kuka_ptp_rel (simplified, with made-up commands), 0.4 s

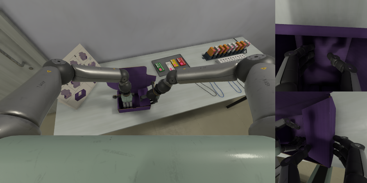R joints 76 33 -118 99 -35 -8 -128, 462 -64 74, 5 37 -93, 14 -92 -36, 60, tips 0 -37 144, 23 41 146, 0 41 147, -23 41 146. L joints 70 16 -113 80 -59 -14 -21, 470 76 20, -1 0 -100, 100 9 -1, 33, tips 0 26 145, 23 -25 146, 0 -25 146, -23 -25 146. Torso joints 871. Base. Head 0 60. Camera 119 -1 801, 50 0 -87, 0 -100 0

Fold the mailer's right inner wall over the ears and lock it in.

R: PTP_REL {A1 -0.03, A2 -4.26, A3 -1.97, A4 3.87, A5 -3.52, A6 -16.29, A7 5.09}
R: GRIP(49.9)
R: SET_thumb({thumb_x 0.0, thumb_y 6.0, thumb_z 0.5})
R: SET_index({index_x 0.0, index_y -5.2, index_z 0.1})
R: SET_middle({middle_x 0.0, middle_y -4.6, middle_z -0.9})
R: SET_ring({ring_x 0.0, ring_y -5.8, ring_z -0.2})
L: GRIP(41.2)
L: SET_index({index_x 0.0, index_y 1.1, index_z -0.1})
